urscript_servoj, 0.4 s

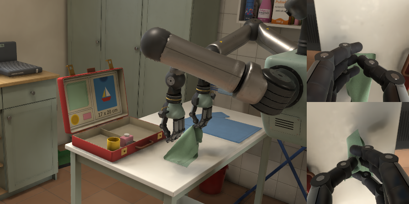R joints 114 22 -116 113 -66 14 -1, 468 -85 135, 1 0 -100, -100 0 -1, 0, tips 0 -9 145, 23 -3 144, 0 9 148, -23 -6 144. L joints 112 30 -114 115 -71 12 -7, 470 131 137, 0 0 -100, 100 1 0, 0, tips 0 7 144, 23 -2 146, 0 -7 148, -23 -2 146. Torso joints 687. Base. Camera -255 1223 662, 58 -77 -28, -79 -61 6
servoj([1.9957, 0.3878, -2.0223, 1.9741, -1.1586, 0.2405, -0.0172]) # right
rq_move(255) # right
set_thumb([0.000, -0.009, 0.145]) # right
set_index([0.023, -0.003, 0.144]) # right
set_middle([0.000, 0.009, 0.148]) # right
set_ring([-0.023, -0.006, 0.144]) # right
servoj([1.9623, 0.5273, -1.9848, 2.0088, -1.2378, 0.2115, -0.1166]) # left
rq_move(255) # left
set_thumb([0.000, 0.007, 0.144]) # left
set_index([0.023, -0.002, 0.146]) # left
set_middle([0.000, -0.007, 0.148]) # left
set_ring([-0.023, -0.002, 0.146]) # left
set_torso([0.687])
set_base([0.000, 0.000, 0.0000])

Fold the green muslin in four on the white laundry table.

servoj([2.0168, 0.3906, -2.0074, 1.9724, -1.1746, 0.2690, -0.0191]) # right
set_thumb([0.000, 0.002, 0.139]) # right
set_middle([0.000, -0.003, 0.143]) # right
set_ring([-0.023, -0.007, 0.144]) # right
servoj([1.9835, 0.5310, -1.9697, 2.0117, -1.2565, 0.2396, -0.1164]) # left
set_thumb([0.000, 0.006, 0.143]) # left
set_index([0.023, -0.003, 0.146]) # left
set_middle([0.000, -0.003, 0.146]) # left
